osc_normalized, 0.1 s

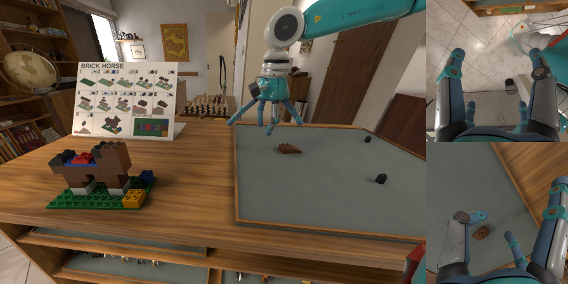R 387 -392 938, 1 1 -100, 85 -53 1, 43, tips 0 -28 123, 96 0 108, 0 28 123, -96 0 108. L 306 326 1308, -1 0 -100, 0 -100 0, 126, tips 0 73 123, 73 0 123, 0 -73 123, -73 0 123. Base. Head -35 28. Camera 151 -53 1094, 72 -51 -46, -58 -82 0

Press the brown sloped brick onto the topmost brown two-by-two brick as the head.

[-0.036, -0.136, -0.018, 0.009, 0.001, 0.013, 0.31, 0.000, 0.000, 0.000, 0.000, 0.000, 0.000, 0.000, 0.000, 0.000, 0.000, 0.000, 0.000, 0.000, 0.000, 0.000, 0.000, 0.000, 0.000, -1.00, 0.000, 0.000, 0.000, 0.000, 0.000, 0.000, 0.000, 0.000, 0.000, 0.000, 0.000, 0.000, 0.000, 0.000, 0.000, 0.000, 0.000]
